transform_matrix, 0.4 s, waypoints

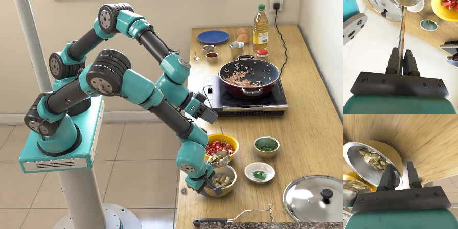R 599 -457 48, 25 24 -94, -67 -66 -34, 30. L 639 -337 266, 79 -17 -60, -1 96 -28, 16. Camera 535 -1554 1098, -2 83 -55, 100 -2 -8
right matrix: 0.697 -0.674 0.245 0.599 -0.717 -0.656 0.236 -0.457 0.002 -0.341 -0.940 0.048; gripper: 0.030
left matrix: -0.619 -0.007 0.785 0.639 -0.221 0.961 -0.166 -0.337 -0.754 -0.277 -0.596 0.266; gripper: 0.016

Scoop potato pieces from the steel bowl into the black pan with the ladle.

right matrix: 0.697 -0.673 0.246 0.599 -0.717 -0.656 0.237 -0.457 0.002 -0.342 -0.940 0.048; gripper: 0.032
left matrix: -0.635 -0.184 0.750 0.663 -0.336 0.940 -0.053 -0.282 -0.696 -0.286 -0.659 0.306; gripper: 0.000
